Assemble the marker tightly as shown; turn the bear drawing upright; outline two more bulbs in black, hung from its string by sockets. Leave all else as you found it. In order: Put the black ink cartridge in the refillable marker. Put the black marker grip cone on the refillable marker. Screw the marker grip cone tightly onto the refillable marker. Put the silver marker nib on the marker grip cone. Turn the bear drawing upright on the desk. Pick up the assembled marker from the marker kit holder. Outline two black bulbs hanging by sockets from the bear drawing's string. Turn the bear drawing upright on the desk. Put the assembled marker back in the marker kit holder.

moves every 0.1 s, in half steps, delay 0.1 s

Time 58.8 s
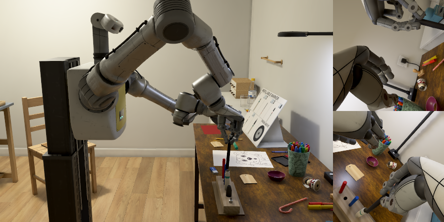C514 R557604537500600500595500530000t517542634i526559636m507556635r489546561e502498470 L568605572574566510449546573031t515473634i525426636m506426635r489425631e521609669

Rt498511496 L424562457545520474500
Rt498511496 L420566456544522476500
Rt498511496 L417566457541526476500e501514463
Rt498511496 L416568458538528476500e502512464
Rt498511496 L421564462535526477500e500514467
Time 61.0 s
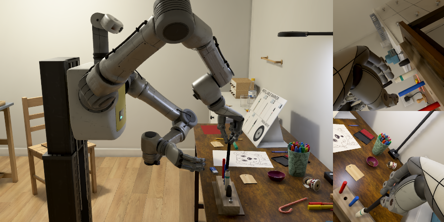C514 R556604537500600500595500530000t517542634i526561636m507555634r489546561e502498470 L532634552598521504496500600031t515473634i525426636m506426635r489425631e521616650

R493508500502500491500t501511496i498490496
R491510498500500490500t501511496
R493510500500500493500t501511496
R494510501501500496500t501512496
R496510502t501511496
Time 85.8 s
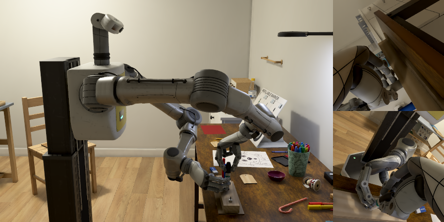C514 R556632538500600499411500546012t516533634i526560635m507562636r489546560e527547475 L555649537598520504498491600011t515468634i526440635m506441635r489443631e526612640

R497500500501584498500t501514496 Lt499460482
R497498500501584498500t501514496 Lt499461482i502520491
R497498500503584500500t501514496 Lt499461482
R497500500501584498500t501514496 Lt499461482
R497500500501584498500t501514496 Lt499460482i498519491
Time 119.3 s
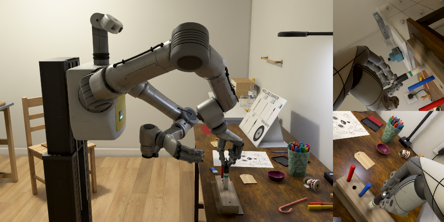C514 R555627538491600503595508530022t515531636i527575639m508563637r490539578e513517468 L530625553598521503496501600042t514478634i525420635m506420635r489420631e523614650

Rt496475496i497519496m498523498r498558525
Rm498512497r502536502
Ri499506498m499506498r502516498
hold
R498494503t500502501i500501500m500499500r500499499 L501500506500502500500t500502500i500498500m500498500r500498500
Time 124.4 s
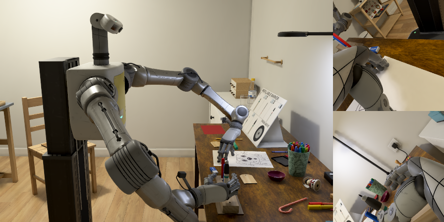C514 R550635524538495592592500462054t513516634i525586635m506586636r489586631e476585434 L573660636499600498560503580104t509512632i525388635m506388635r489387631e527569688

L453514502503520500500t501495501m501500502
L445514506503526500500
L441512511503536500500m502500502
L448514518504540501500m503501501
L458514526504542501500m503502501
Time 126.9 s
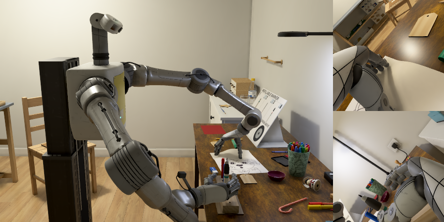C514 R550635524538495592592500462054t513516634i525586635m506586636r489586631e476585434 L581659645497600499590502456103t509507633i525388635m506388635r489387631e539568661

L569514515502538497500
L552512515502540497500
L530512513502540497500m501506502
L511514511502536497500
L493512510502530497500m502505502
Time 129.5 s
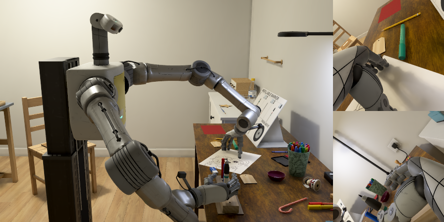C514 R550635524538495592592500462054t513516634i525586635m506586636r489586631e476585434 L587659652499600502540502408104t509507633i525388635m506385635r489387631e540557662

Lm502505501
Lm502506501
hold
Lm502506501
Lm501506501
Lm501507501
hold
hold
Lm501507501
Lm501508501
Lm500508501
hold
hold
Lm500508502
Lm500509502
hold
hold
hold
hold
Lm500510502
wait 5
Lm499510501
hold
Lm499511501
hold
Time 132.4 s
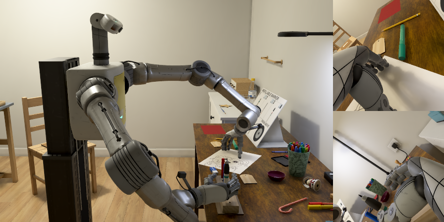C514 R550635524538495592592500462054t513516634i525586635m506586636r489586631e476585434 L587659652499600502540502408104t509508633i525388635m506387635r489387631e540557662

Lm500509502
hold
Lm500508502
hold
hold
hold
Lm500507501
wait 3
Lm500506502
hold
hold
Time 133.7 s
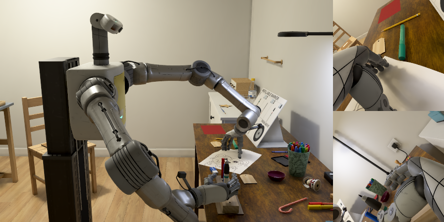C514 R550635524538495592592500462054t513516634i525586635m506586636r489586631e476585434 L587659652499600502540503408103t509508633i525388635m506388635r489387631e540557661

Lm500506501
L500512497498504499500
L506512489498512499500m500505501
L513512477498518499500
L522512464500524500500m501506501
L527512455500524500500
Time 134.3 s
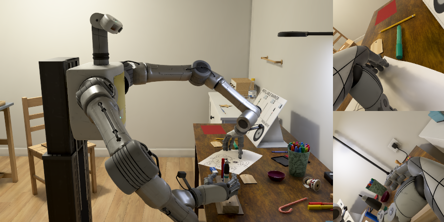C514 R550635524538495592592500462054t513516634i525586635m506586636r489586631e476585434 L588659650499600502534502406103t509507633i525388635m506387636r489387631e540557660

L524512458500522500500m501506501
L517512465498518499500m501506501
L516512469498518499500
L518512473500518500500
L519512479500518500500
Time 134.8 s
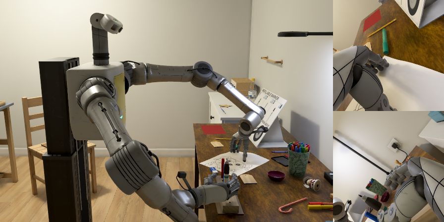C514 R550635524538495592592500462054t513516634i525586635m506586636r489586631e476585434 L594659641499600502517502401103t509507633i525388635m506386635r489387631e542558653

L518512483498520499500m501506501
L521512489498522499500
L525512494500526497500m502506501
L528512499500532497500
L530512507498536499500
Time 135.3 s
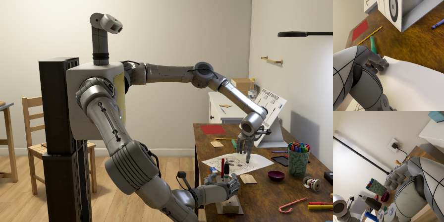C514 R550635524538495592592500462054t513516634i525586635m506586636r489586631e476585434 L600659638500600502498502400104t509508633i525388635m506388635r489387631e542558649

L531512516498540499500
L527512521498540499500m502503502
L523512520498540499500
L519512515497538500500m502500502
L512512507497536500500m502499501
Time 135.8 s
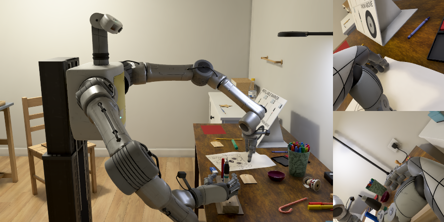C514 R550635524538495592592500462054t513516634i525586635m506586636r489586631e476585434 L607659640500600503466503406104t509510632i525388635m506392636r489387631e542555652

L509514502497530500500m503498501
L504514498496524499500
L500512497498518499500m502500501
L497510498504510495500
L496510499508504493500m501501500
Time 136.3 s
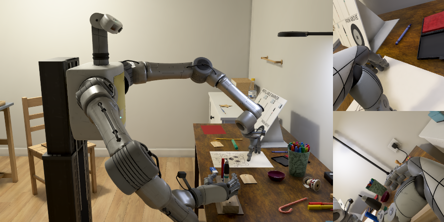C514 R550635524538495592592500462054t513516634i525586635m506586636r489586631e477585434 L610659640502600503446503416104t509509633i525388635m507388636r489387631e541553655

L494512501509502494500m499500499
Lm498499499
L496516502504500498500
L495518504500500500500
L496518505496500502500
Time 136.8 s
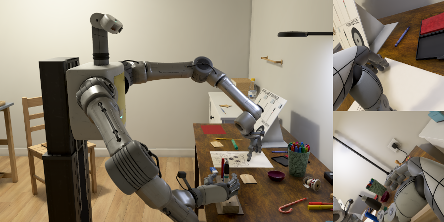C514 R550635524538495592592500462054t513516634i525586635m506586636r489586631e476585434 L610659640503600506444506417104t509509632i525388635m507388636r489387631e542552654

L496518505496500502500
hold
hold
hold
hold
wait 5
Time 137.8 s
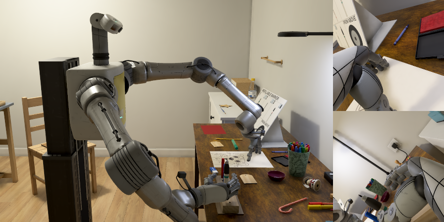C514 R550635524538495592592500462054t513516634i525586635m506586636r489586631e476585434 L610659640501600502444503417104t509509633i525388635m507387635r489387631e541552656

hold
Lm500499501
hold
hold
hold
L496514502
hold
hold
hold
hold
hold
hold
hold
hold
hold
hold
Lm500499500
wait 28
Lm499500500
hold
hold
hold
hold
hold
Lm500500501
hold
hold
L496514502500500500500
hold
hold
hold
hold
hold
hold
hold
hold
hold
Lm501500500
hold
hold
hold
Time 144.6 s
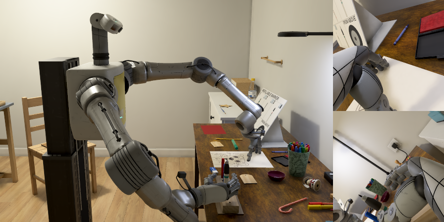C514 R550635524538495592592500462054t513516634i525586635m506586636r489586631e476585434 L610659640501600502444502417104t509508633i525388635m507387635r489387631e541552655

hold
hold
Lm500501501
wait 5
R505500519502502501500t500502500i500498500m500498500r500498500
R513500535t501505500i500495500m500495500r500495500
R514500541m500495500 Lm500501501
R513500535t501505500i500495500m500495500r500495500
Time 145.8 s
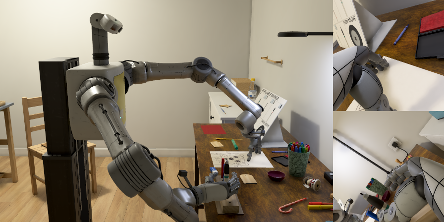C514 R551635529539495592592501461047t513519634i525582635m506582636r489583631e478588435 L610659640501600502444503417104t509508633i525388635m507387635r489387631e541553655

R511500531500502500500t501504500i500495500m500495500r500495500
R511498531t501504500i500495500m500495500r500495500
R510498530t501504500i500495500m500495500r500495500
R511498529t501504500i500495500m500495500r500495500
Rt501504500i500495500m500495500r500495500
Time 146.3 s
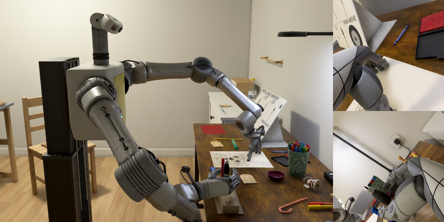C514 R554635536539495592592501461033t514525634i525575635m506575636r489575631e481593439 L610659640501600502444503417104t509508633i525388635m507387635r489387631e541552655

Rt501504500i500495500m500495500r500495500
R500498503t501504500i500495500m500495500r500495500
Rt501504500i500495500m500495500r500495500
Rt501504500i500495500m500494500r500495500
R499500502t501504500i500495500m500494500r500495500
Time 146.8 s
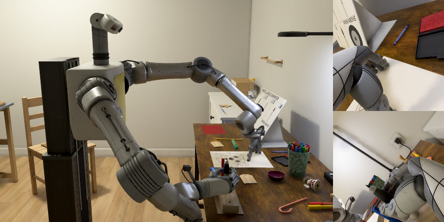C514 R555635537540495592592501460020t515531634i525567635m506567636r489567631e482594440 L610659640501600502444503417104t509508633i525388635m507387635r489387631e541552655

Rt501504500i500495500m500494500r500495500
Rt500501500i500499500m500498499r500495500
Rt501513496i499494497m500496497r500498499
Rt503526491i498488495m500493496r500496498
Rt504534486i498484493m500490495r500495498
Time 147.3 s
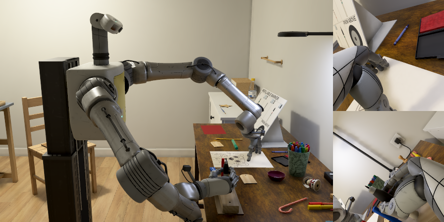C514 R555635537540495592592500460014t516533634i525563635m506563635r489563632e482594440 L610659640501600502444503417104t509508633i525388635m506387635r489387631e541552655

Rt503531487r500495498
Rt503531487i497483493m499489495
Rt503530487
Rt503530487
Rt503530488
Rt503530488
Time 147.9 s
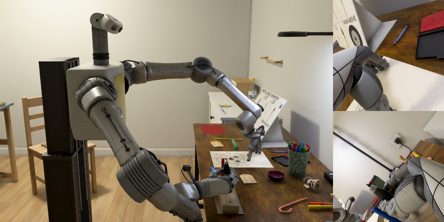C514 R555635537540495592592500460012t516535634i524563635m506563635r489563631e482594440 L610659640501600502444503417104t509508633i525388635m506387635r489387631e541552655

Rt503530488
Rt503530488
Rt503530488
Rt502530488
Rt502530488
Rt502530488
Rt502530488
R500500503500500500500t502530488
Rt502530488
Rt502530488
Rt502530488 Lm500501500
Rt502530488
Rt502530488
Rt502530488 L496512502
Rt501530488
Rt501530488
Rt501530488 Lm500501501
Rt501530488m500490496
Rt501530488
Rt501530488
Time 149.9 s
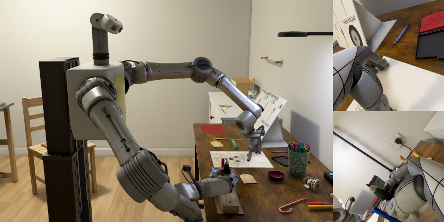C514 R555635537540495592592500460012t516535634i524563635m507563636r489563631e482594440 L610659640501600502444503417104t509508633i525388635m507387635r489387631e541552655

Rt501530488
Rt501529488
Rt501529488
Rt501529488
Rt501530488
Rt501529488i499484494
Rt501529488r500494498
Rt500529488m499489495
Rt500529488 Lm500501501
Rt500530488
Rt500530488
Rt500530488
Rt500529488
Rt500529488
Rt500530488
Rt500530488
Rt500529488
Rt500529488
Rt500529488
Rt500529488
Rt500529488
Rt500529488
Rt500529488
Rt500529488
Rt500529488m499490495
R499498502t500529488
R499488502t500529488e506490499
R499478502t500529488
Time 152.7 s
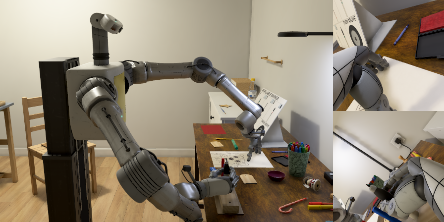C514 R555635537540495592592500460012t516535634i526563635m506563635r489563631e482594440 L610659640501600502444503417104t509508633i525388635m506387635r489387631e541552655

R499470504t500529488
R499470504t500529488
R499470502t500530488
R499468502t500530488
R500458503t500530488r500494497
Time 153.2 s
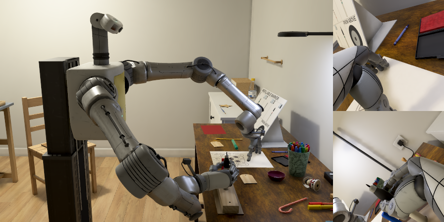C514 R555628537540495592592500460012t516534634i526563635m506563635r489563631e482590438 L610659640501600502444503417104t509508633i525388635m506387635r489387631e541552655

R500448503502498501500t500530488m500490496
R498452499507498508500t500530488
R495462496514494518500t500530488r500496498
R494474495524492528500t500530488e495462486
R492484494529490537500t500530488
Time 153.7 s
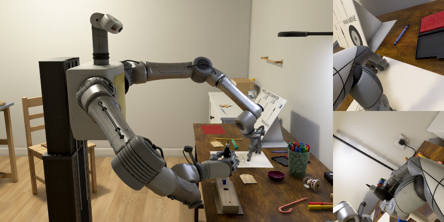C514 R555617537538492592592511463012t516535634i526563635m507563636r489562630e480583435 L610659640501600502444503417104t509508633i525388635m506387635r489387631e541552655

R491492496531490542500t500529488
R490492497532488544500t500529488
R490494503533490546500t500529488i497484493
R491494508533490546500t500529488
R489496517532492544500t500529488
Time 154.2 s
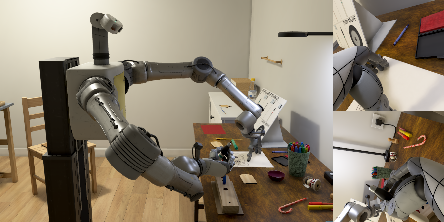C514 R552615536535478591582553481012t516534634i526563635m507563636r489563630e477575431 L610659640501600502444503417104t509508633i525388635m506387635r489387631e541552655

R490496523530492546500t500530488
R490498530532492547500t500530488e514492505
R490500536532492547500t500530488
R492502544530492546500t500530488
R491502551530492546500t500530488
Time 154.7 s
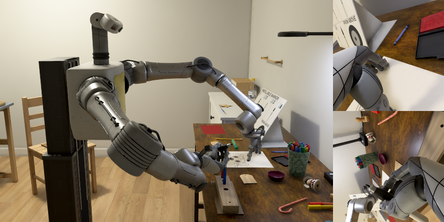C514 R550614542541468585554584506012t516534634i526562635m507563635r489563630e479573432 L610659640501600502444503417104t509508633i525388635m506387635r489387631e541552655

R492504560529494547500t500530488
R495506566531496549500t500530488r500496499
R496508575531496549500t500530488 Lm500501500
R495510579529496547500t500530488
R496510588528498549500t500530488r500495498
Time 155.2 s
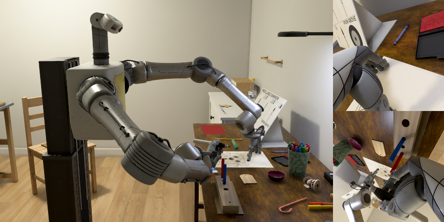C514 R549616557552464578515593533012t516534634i526562635m507563636r489563631e486581437 L610659640501600502444503417104t509508633i525388635m506387635r489387631e541552655

R500512593528498549500t500530488
R502514600527500551500t500530488
R504518604525504552500t500530488
R509518610522506550500t500530488
R511520614521510551500t500530488 L496514502
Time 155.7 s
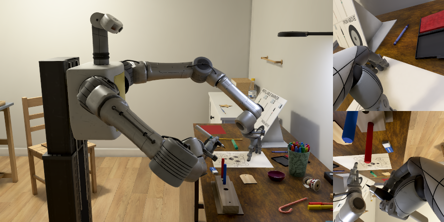C514 R551620582567472569476580555012t516534634i526562635m507563636r489563631e502590452 L610659640501600502444502417104t509508633i525388635m506387635r489387631e541552655

R516520618521514551500t500530488i496484493m499490495e579514608
R520522619518518552500t500530488e571516617
R525522622517522551500t500530488e561520625
R528524622515526549500t500530488i498483493e550522629
R532524620515530547500t500530488 Lm500500501
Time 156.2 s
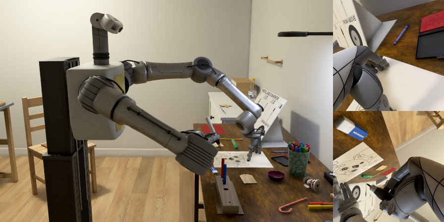C514 R557627611584495555455552573012t516534634i523563635m506562635r489562630e520596480 L610659640501600502444502417104t509509633i525388635m506388635r489387631e541552655

R534524617514532544500t500530488
R537524614513536543500t499530488r501497499
R537522609512538540500t499530488 L496514502
R534520597512536534500t499530488 Lm500500501
R530518579511532529500t499529488r500497499e485520609 L496512502
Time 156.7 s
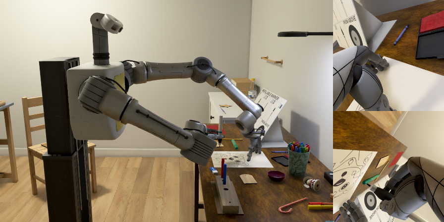C514 R566634640593523529465526590012t516534634i523563635m506562635r489562630e525603515 L610659640501600502444503417104t509509633i525388635m506388635r489387631e541552655

R523518555509526522500t499529488i499483493e484514581
R518518536506518515500t499530488
R510524520504510508500t499530488
R507530510t499530488
R505534504t499530488 Lm499499501
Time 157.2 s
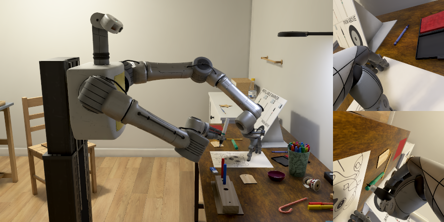C514 R571641651592536515478516596012t516534634i524563635m506562635r489562630e521608534 L610659640502600502444503417104t509509632i525388635m507388635r489387631e541552655

R503534500t498530488
R501522498t498530488 Lm499498501
R498510499t498530488
Rt498530488 Lm500498501
Rt498530488
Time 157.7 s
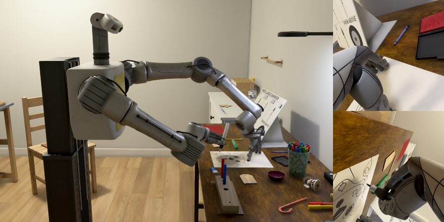C514 R571647651592536515478516596012t516534634i524563635m506562635r489562630e518612536 L610659640502600503444503417104t509509632i525388635m506388636r489387631e541552655

Rt498530488 Lm500498500
Rt498530488m500491496
R500498497t498530488 Lm500497500
R501498496t498530488
Rt498529488
Rt498529488 Lm500497500
Rt498530488
Rt498530488
Rt497530488
Rt497529488
Rt497529488
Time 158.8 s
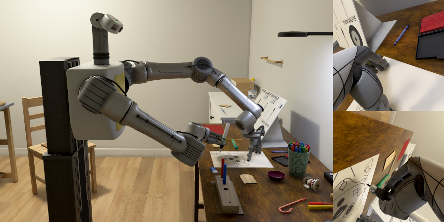C514 R571647651592536515478516596012t516534634i524563635m506562635r489562630e518612535 L610659640502600502444503417104t509509633i525388635m506388635r489387631e541552655

Rt497530488 Lm500497500
Rt497530488
Rt497530488
Rt497529488
Rt497529488 Lm500496500
Rt497530488
Rt497530488
Rt497529488
Rt497529488
Rt497529488
Rt497530488
Rt497530488
Rt496529488
Rt496529488
Rt496529488
Rt496530488
Rt496530488
Rt496529488 Lm500496499
Rt496529488
Rt496529488
Rt496530488
R498498499t496530488 Lm500496500
Rt496529488
Rt496529488r500497499 Lm500496501
Rt496529488 L496512502
Rt496529488
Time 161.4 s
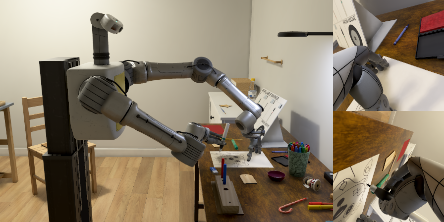C514 R571646651592536515478516596012t516534634i524563635m506562635r489562630e518612535 L610659640501600502444502417104t509509633i525388635m507387635r489387631e541552655

Rt496529488 Lm499496500
Rt496529488
Rt495529488
Rt495529488
Rt495529488
Rt495529488
Rt495529488
Rt495529488i499484494 Lm500496500
Rt495529488
Rt495529488
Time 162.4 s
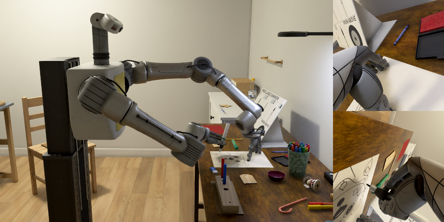C514 R571646651592536515478516596012t516534634i525563635m506563635r489562631e518612535 L610659640501600502444503417104t509509633i525388635m506387635r489387631e541552655

Rt495530488i497485494
Rt495530488i497486494
Rt495530488
Rt495530488i497485494
Rt495530488
Rt495530488
Rt495530488
Rt495530488
Rt495530488
Rt495530488
Rt495530488
Rt495530488
Rt495530488
Rt495530488
Rt495530488
Rt495530488
Rt495530488
Rt495530488
Rt495530488
Rt495530488
Rt495530488
Rt495530488
Rt495530488
Rt495530488
Rt495530488
Rt495530488
Rt495530488
Rt495530488
Rt495530488
Rt495530488
Rt495530488
Rt495530488
Rt495530488
Rt495530488
Rt495530488
Rt495529488
Rt495529488
Rt495530488i497484493
Rt495530488
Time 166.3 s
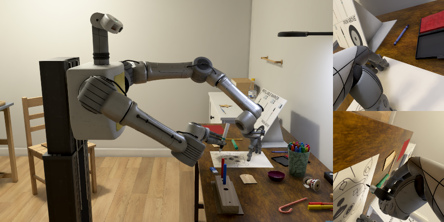C514 R571646651592536515478516596012t516534634i526563635m506563635r489562631e518612535 L610659640501600502444503417104t509509633i525388635m506387635r489387631e541552655

Rt495530488
Rt495530488
Rt495530488
Rt495530488
Rt495530488
Rt495530488
Rt495530488
Rt495530488
Rt495530488
Rt495530488
Rt495530488
Rt495530488
Rt495530488
Rt495530488
Rt496530488
Rt496530488
Rt496530488
Rt496530488
Rt496530488
Rt496530488
Rt496530488
Rt496530488
Rt496530488
Rt496530488
Rt496530488
Rt496530488
Rt496530488
Rt496530488
Rt496530488
Rt496530488
Rt496530488
Rt496530488
Rt496530488
Rt496530488
Rt496530488
Rt496530488
Rt496530488
Rt496530488
Rt496530488i496484493
Rt496530488
Rt496530488
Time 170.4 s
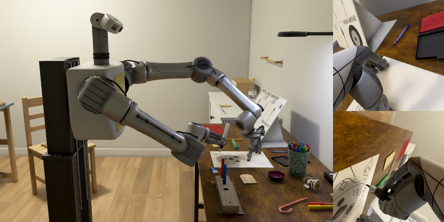C514 R571646651592536515478516596012t516534634i525562635m506563635r489563631e518612535 L610659640501600502444503417104t509509633i525388635m506387635r489387631e541552655

Rt496530488i498483493
Rt496530488
Rt496530488 Lm500497500
Rt496530488
Rt496530488
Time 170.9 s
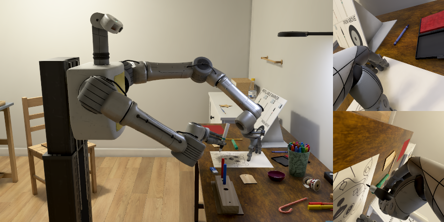C514 R571646651592536515478516596012t516534634i525562635m507563635r489562631e518612535 L610659640501600502444503417104t509509633i525388635m507387635r489387631e541552655

Rt496530488
Rt496530488
Rt496530488
Rt496530488
Rt496530488
Rt496530488
Rt496530488
Rt496530488
Rt496530488
Rt496530488
Rt496530488
Rt496530488
Rt496530488 Lm499496500
Rt496530488
Rt496530488
Rt495530488
Rt495530488
Rt495530488
Rt495530488
Rt495530488
Rt495530488
Rt495530488
Rt495530488
Rt495530488
Rt495530488 Lm500497500
Rt495530488
Rt495530488
Rt495530488
Rt495530488
Rt495530488
Rt495530488
Rt495530488
Rt495530488
Rt495530488
Rt495530488
Rt495530488
Rt495530488
Rt495530488
Rt495530488
Rt495530488
Rt495530488
Rt495530488
Rt495530488
Rt495530488
Rt495530488
Rt495530488
Rt495530488
Rt495530488
Rt495530488
Rt495530488
Rt495530488
Rt495530488 Lm500496500
Rt495530488
Rt495530488
Rt495530488
Rt495530488
Rt495530488
Rt495530488
Rt495530488
Rt495530488
Rt495530488
Rt495530488
Rt495530488
Rt495530488m500492496
Rt495530488
Rt495530488
Rt495530488
Rt495530488
Rt495530488
Rt495530488
Rt495530488 Lm499497501
Rt495530488
Rt495530488
R502504501t495530488
R504508501t495530488 Lm500496500
R506510499t495530488
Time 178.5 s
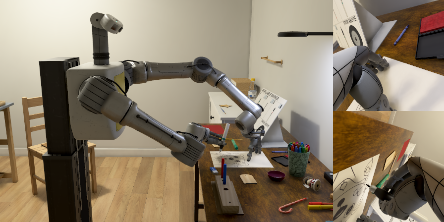C514 R571647651592536515478516596012t516534634i525562635m507563635r489562631e518612536 L610659640502600503444503417104t509509633i525388635m506387636r489387631e541552655

R504510498t495530488m499492497
R503510500t495530488
R500510500t495530488 Lm500496499
R500508500t495530488m500491496
Rt495530488
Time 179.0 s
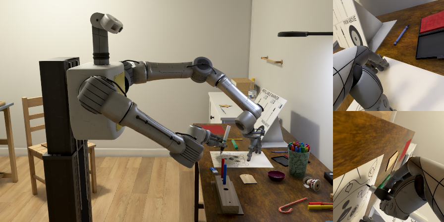C514 R572650651592536515478516596012t516534634i525562635m506563636r489563631e516614536 L610659640502600502444503417104t509509633i525388635m506387635r489387631e541552655

R500502500t495530488
R498502499t495530488
R498502499t495530488
R500502497t495530488
R501502498t495530488
